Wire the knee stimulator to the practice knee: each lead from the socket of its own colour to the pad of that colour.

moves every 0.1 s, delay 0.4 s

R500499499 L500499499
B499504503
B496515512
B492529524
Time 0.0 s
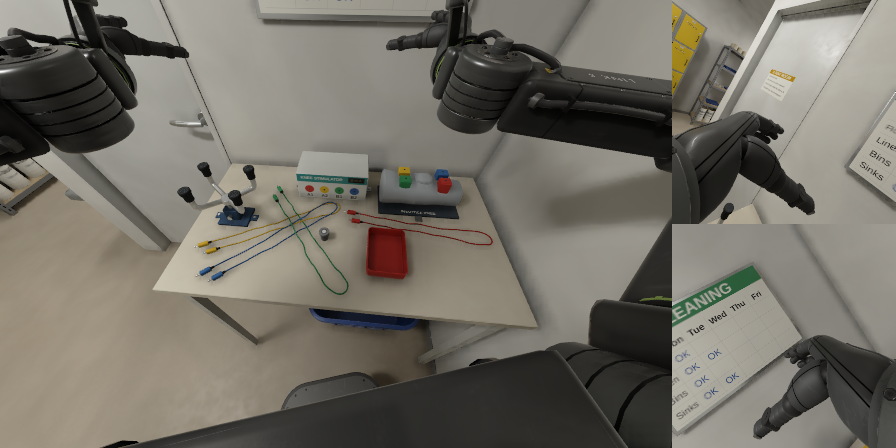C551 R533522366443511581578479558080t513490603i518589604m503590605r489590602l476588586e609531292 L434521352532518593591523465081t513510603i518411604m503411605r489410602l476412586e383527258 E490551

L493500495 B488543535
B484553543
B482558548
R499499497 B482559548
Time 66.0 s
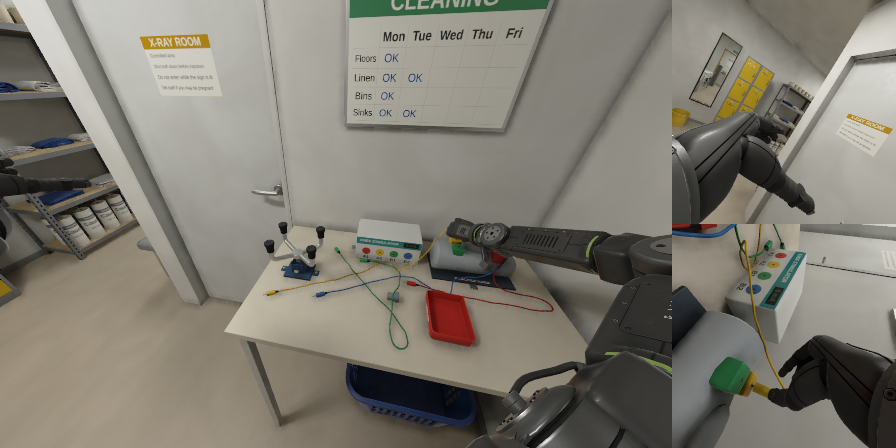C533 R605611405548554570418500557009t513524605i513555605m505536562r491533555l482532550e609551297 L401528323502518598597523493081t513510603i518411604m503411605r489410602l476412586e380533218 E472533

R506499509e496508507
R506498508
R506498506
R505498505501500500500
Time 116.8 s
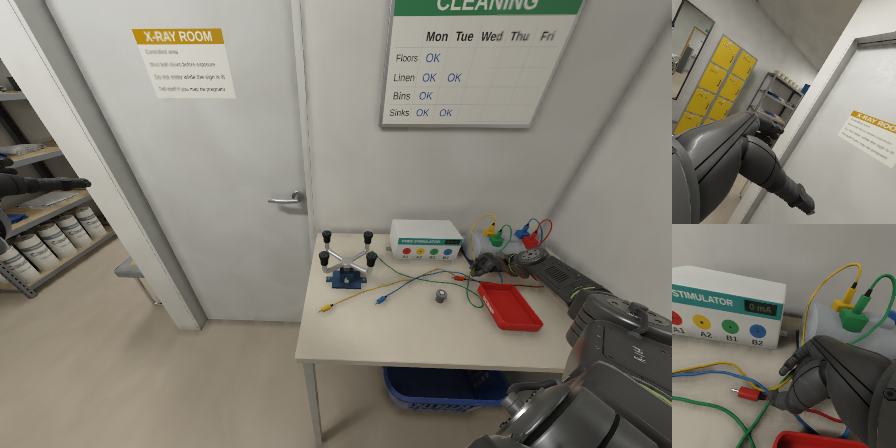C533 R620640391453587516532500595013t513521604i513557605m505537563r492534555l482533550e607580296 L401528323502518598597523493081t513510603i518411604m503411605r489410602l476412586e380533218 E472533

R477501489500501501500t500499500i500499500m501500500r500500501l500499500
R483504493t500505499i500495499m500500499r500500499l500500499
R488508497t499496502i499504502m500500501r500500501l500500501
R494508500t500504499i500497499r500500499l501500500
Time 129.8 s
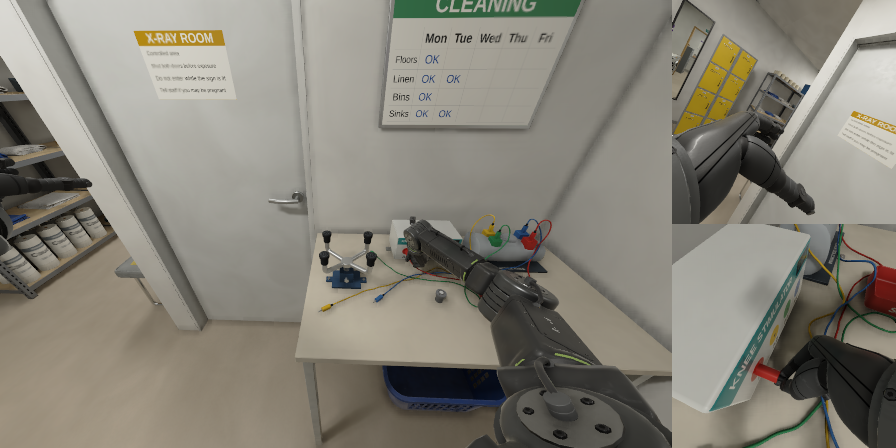C533 R568641409461578549589546496000t505541602i514541605m505538553r492536547l482535542e584587316 L400528324502518598597523493081t513510603i518411604m503411605r489410602l476412586e380533219 E472533

R505487490501495499500t505484502i498515501m500499506e515490494
R509479487502489499500t501494500i499505500m500499503l500500501
R510470484505479498500m500500502l500499502
R508464481508470499500l500500501
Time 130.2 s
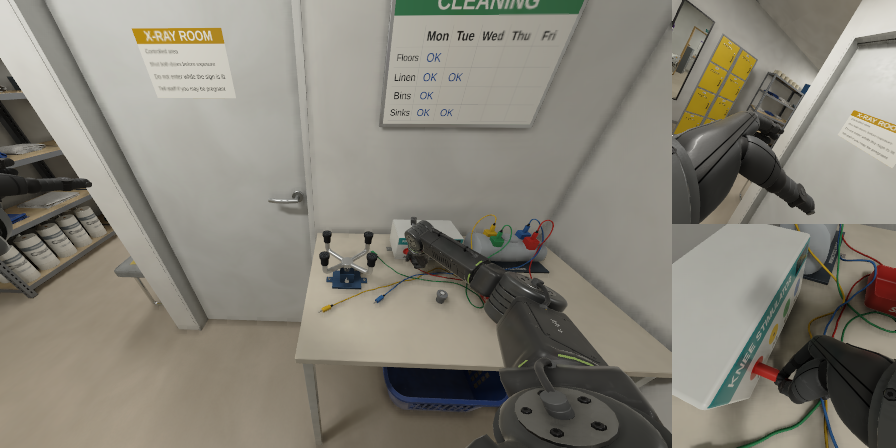C533 R568641407461578549589546497000t510530604i514549605m505537557r492535552l482534547e587586314 L401528323502518598597523493081t513510603i518411604m503411605r489410602l476412586e380533217 E472533

R503461479512463500500l500500501
R497460478515459502500
R490461477516458504500
R485463477516457506500
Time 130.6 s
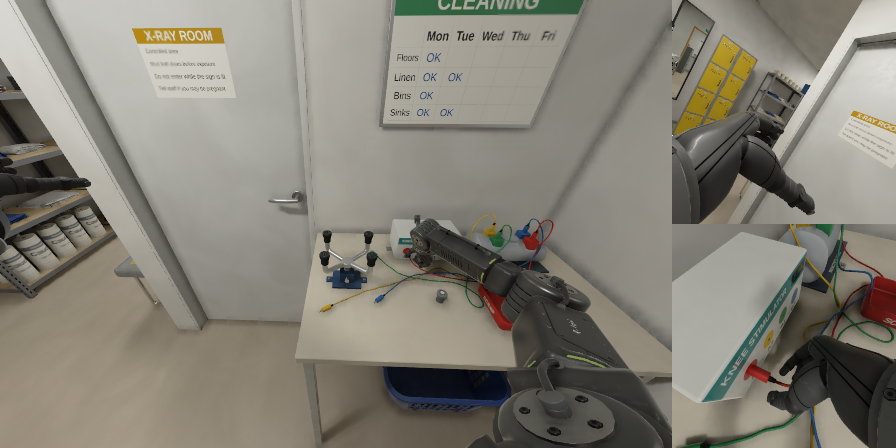C533 R571635403456577546589545509014t513520604i512558605m506536562r492534556l482533549e596579309 L401527323502518598597523493081t513510603i518411604m503411605r489410602l476412586e380533218 E472533

R480468478516456507500
R478473478516456506500
R477481479516457504500
R476489479516457502500
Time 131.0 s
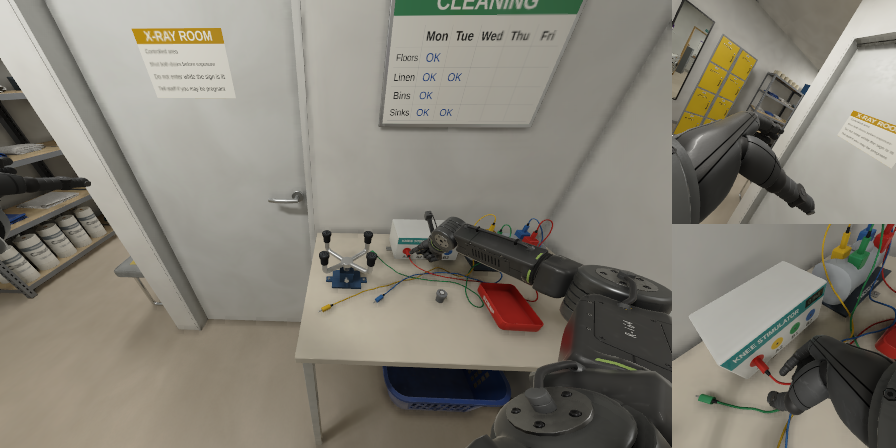C533 R569623397438571534575542551014t513520604i512558605m506536563r492534556l482533549e607565300 L401527323502518598597523493081t513510603i518411604m503411605r489410602l476412586e380533218 E472533

R475501479515457498500
R474511480515456496500
R473521480515456494500
R473528480516456493500
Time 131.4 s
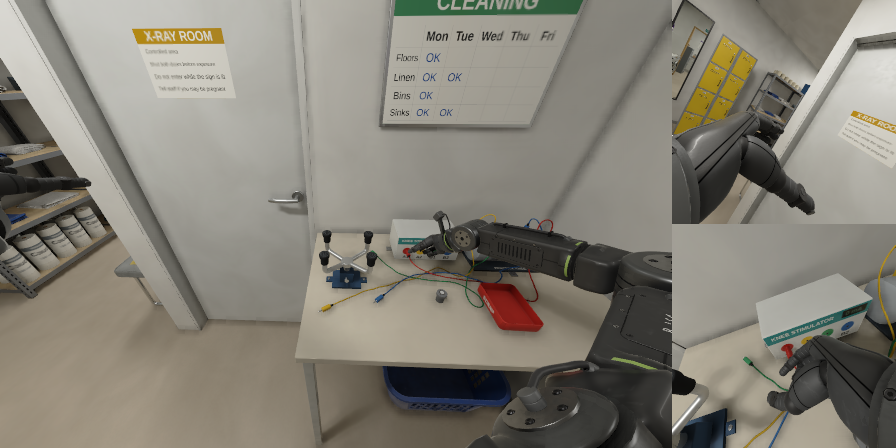C533 R562616390423563511541535584014t513520604i512558605m506536563r492534556l482533550e610557297 L401527323502518598597523493081t513510603i518411604m503411605r489410602l476412586e380533218 E472533

R474533481516457493500
R476536482516457493500
R479537484514460496500
R482536486512464498500e474540517
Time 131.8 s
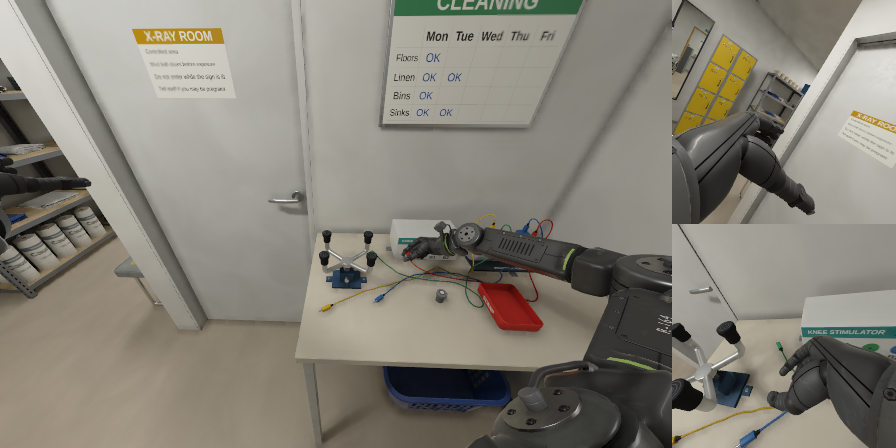C533 R554620383427567486500520598014t513520604i512558605m506536563r492534556l482533550e608564299 L401527323502518598597523493081t513510603i518411604m503411605r489410602l476412586e380533218 E472533

R486534489509472500500
R490529492506479501500
R494520495503487501500
hold
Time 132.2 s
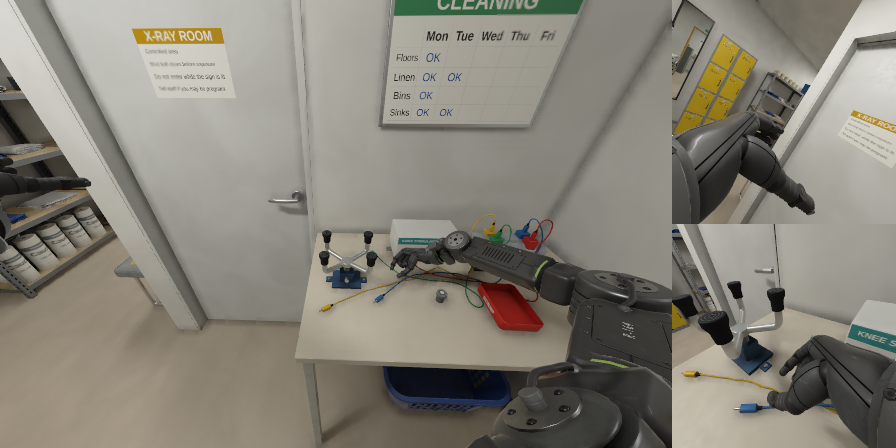C533 R547631377442575468458506590014t513520604i512558605m506536563r492534556l482533550e602577303 L401527323502518598597523493081t513510603i518411604m503411605r489410602l476412586e380533218 E472533

hold
R499501498
hold
hold
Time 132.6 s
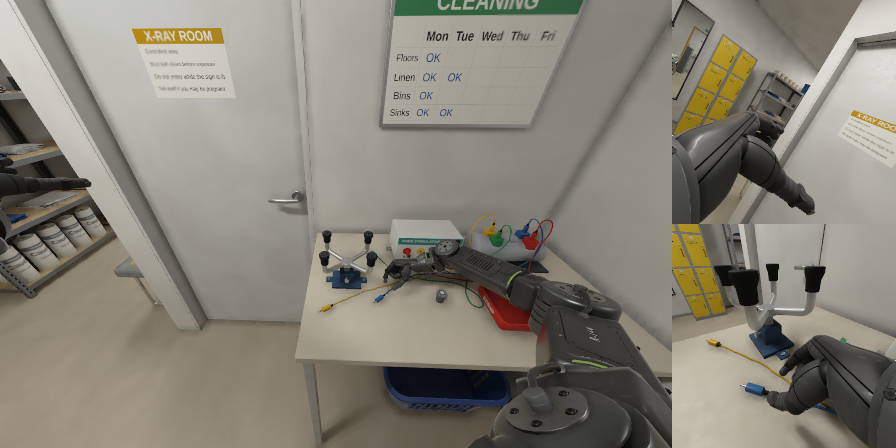C533 R545640375449576460439500579014t513520604i512558605m506536563r492534556l482533550e597584306 L401528323502518598597523493081t513510603i518411604m503411605r489410602l476412586e380533218 E472533

hold
R500499499
R501499499
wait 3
R493502494
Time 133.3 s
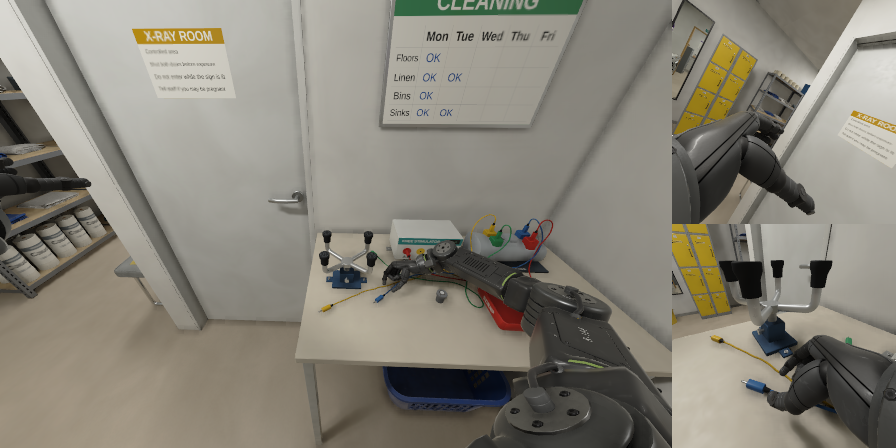C533 R544641375450576460438500578014t513520604i512558605m506536563r492534556l482533550e596584307 L401528323502518598597523493081t513510603i518411604m503411605r489410602l476412586e380533218 E472533

R486506488
R480511483
R479515482
R483517485
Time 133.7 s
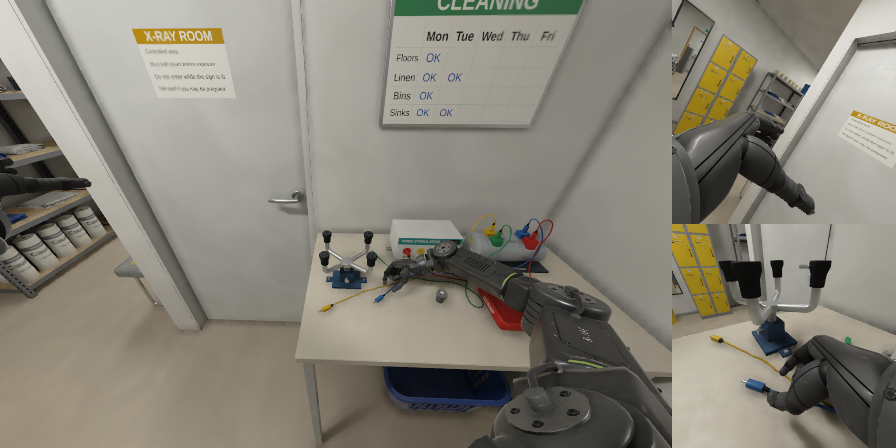C533 R544641375450576460438500578014t513520604i512558605m506536563r492534556l482533550e596584307 L401527323502518598597523493081t513510603i518411604m503411605r489410602l476412586e380533218 E472533

R488517489
R494512494
R497507497
hold
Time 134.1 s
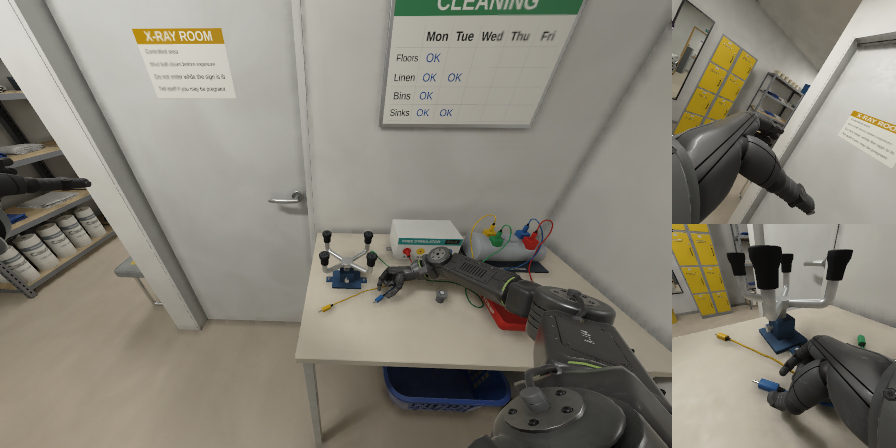C533 R538645370450576460438500578014t513520604i512558605m506536563r492534556l482533550e597585305 L401527323502518598597523493081t513510603i518411604m503411605r489410602l476412586e380533218 E472533

Rt499502500i500498500
Rt499504500i500496500
hold
Rt499504500i500496500
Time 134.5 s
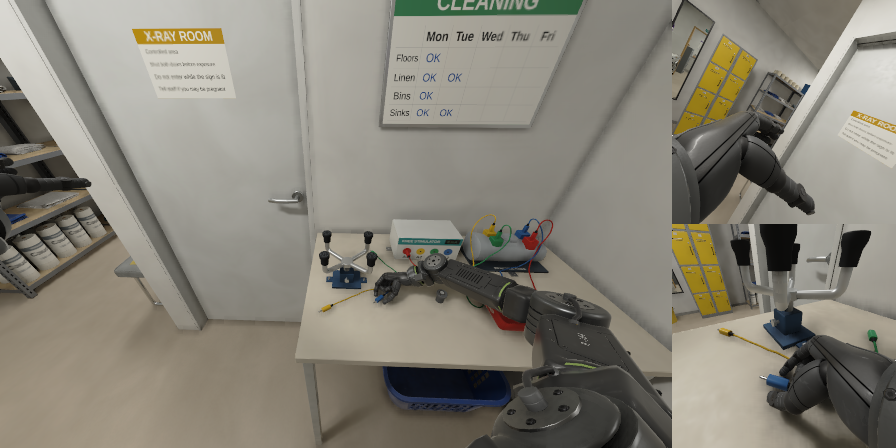C533 R537648369449576460438500578014t513520604i512557605m506536563r492534556l482533550e597587305 L401527323502518598597523493081t513510603i518411604m503411605r489410602l476412586e380533218 E472533

R500501498t499504500i500496500
Rt499504500i500495500
Rt499504500i500495500
Rt499504500i500495500
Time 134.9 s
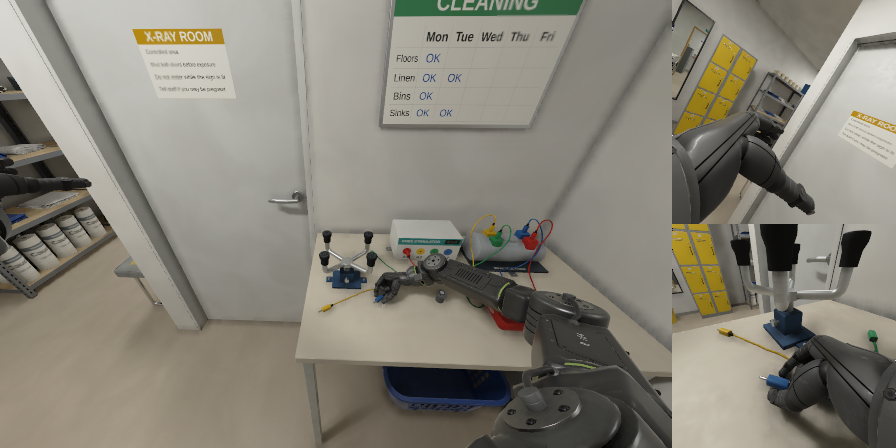C533 R537648369449576460438500578009t513523604i513555605m506536563r492534556l482533550e597587305 L401528323502518598597523493081t513510603i518411604m503411605r489410602l476412586e380533218 E472533

Rt499505500i501494500
Rt499501499i500497499
Rt500508497i502490496m500500499r500500499
Rt501515494i503484493m500500497r500500497l500500498
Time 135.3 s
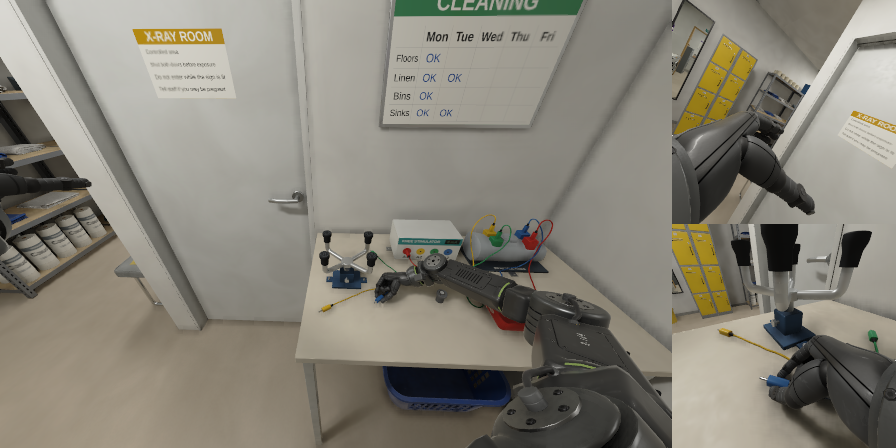C533 R537648369449576460438500578004t513527605i513551606m506536563r492534556l482533550e597587305 L401528323502518598597523493081t513510603i518411604m503411605r489410602l476412586e380533218 E472533

Rt501520493i503481492l501500498
Rm500500497r500500498
Rt500518493m500500497r500500498l501501498
Rt501519493r500500498l500500498
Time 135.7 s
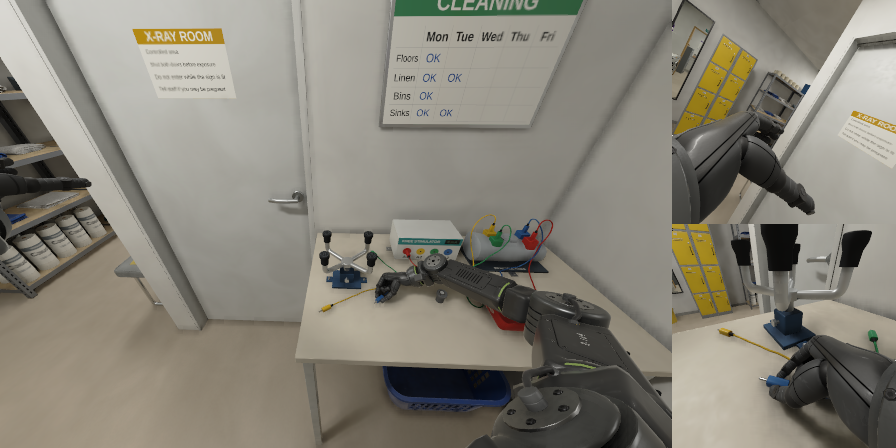C533 R537648369449576460438500578002t514528604i514549605m506536562r492534555l482533549e597587305 L401528323502518598597523493081t513510603i518411604m503411605r489410602l476412586e380533218 E472533

Rm500500497r500500498l500500498
hold
Ri496482492m500500497r500500498l500500498
hold
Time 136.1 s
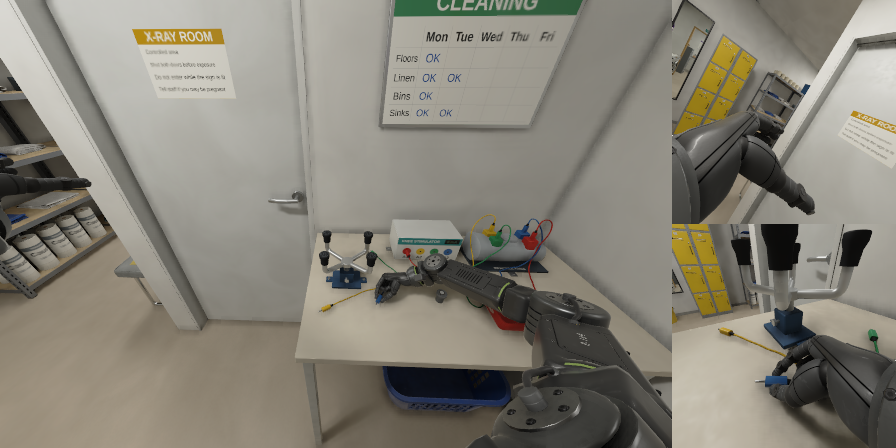C533 R537648369450576460438500578000t514529604i521548605m506536558r492534552l483534546e597587305 L401527323502518598597523493081t513510603i518411604m503411605r489410602l476412586e380533218 E472533

Rm500500498r500500498e498507498
Re497515494
Re495522491
Rt501520492m500501499r499501499l500501499e492527488
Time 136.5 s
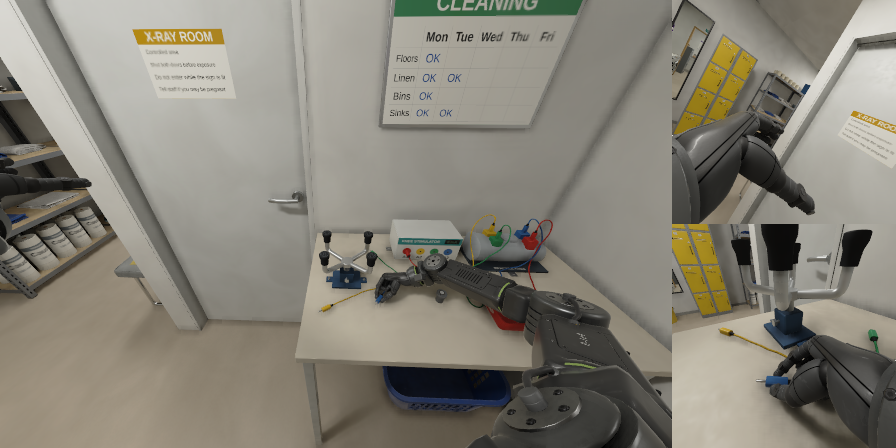C533 R537648369450576460438500578001t514529604i513549605m506536554r492534550l482534544e597587305 L401528323502518598597523493081t513510603i518411604m503411605r489410602l476412586e380533218 E472533

Re489530488
R500501499e486533487
Re483534487
R502499499i504480491r500501499l500501500e482532488
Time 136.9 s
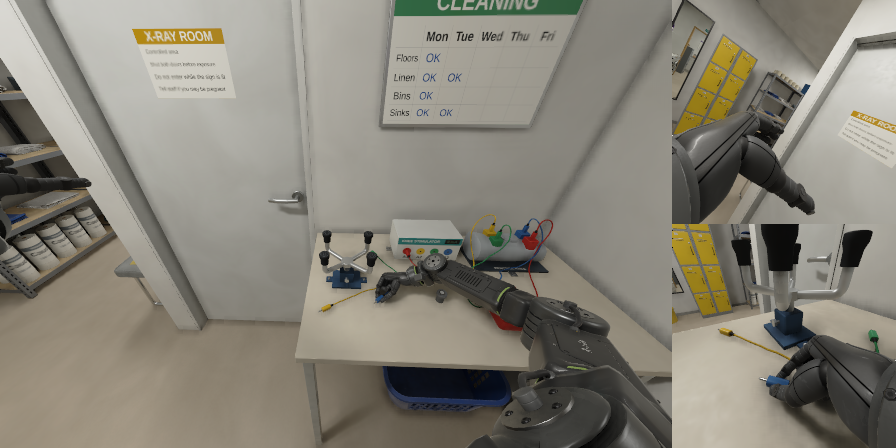C533 R537648369450576460438500578001t514529604i513548605m506537553r492534548l482534544e596592303 L401527323502518598597523493081t513510603i518411604m503411605r489410602l476412586e380533218 E472533

R508492500500502500500e492517491
R518482502500504500500
R536470506499509500500t501514495i502486494r500501499
R554460511499515500500t501509498i501491497
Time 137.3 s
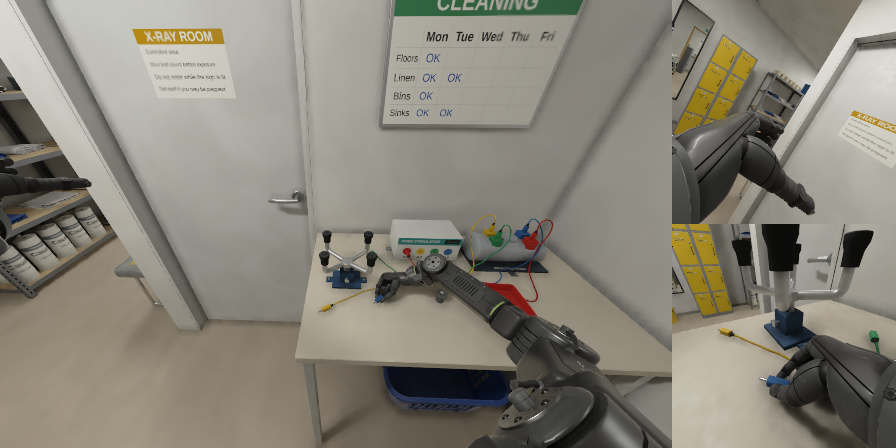C533 R537648369450576460438500578001t513529604i513549605m506537553r491535548l482535543e591602299 L401527323502518598597523493081t513510603i518411604m503411605r489410602l476412586e380533218 E472533

R568455514497525500500
R573454515496534500500t502510497i502489496e538471475
R570456515495540500500t502513495i502487495e536472470
R564458515495544500500t502515495i503485495e532474469
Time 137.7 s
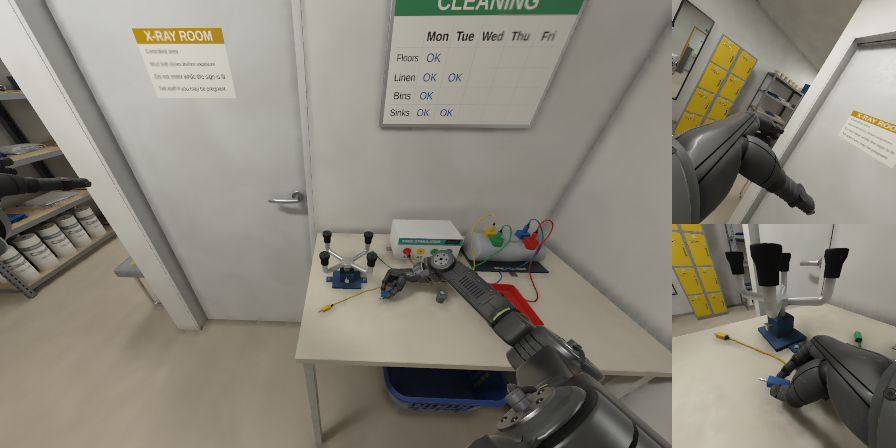C533 R545641371447576463444500583002t513528605i513549606m506537553r491536547l482535543e595600296 L401528323502518598597523493081t513510603i518411604m503411605r489410602l476412586e380533218 E472533

R557462516495546500500t502517494i503484494
R551466516495547500500t502518493i503482492
R547473516495547500500t503520492i503480490
R544479516495547500500i502480491
